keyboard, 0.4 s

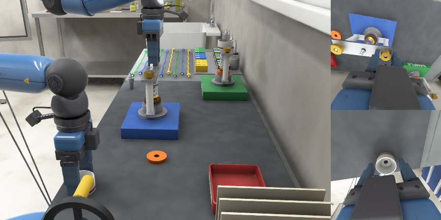R -184 400 572, 0 100 0, -7 0 -100, 72. L -36 242 958, 0 100 0, 11 0 99, 36. Base. Camera 1288, 0 39 92, 100 1 0

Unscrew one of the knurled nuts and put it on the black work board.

L> r1 x11
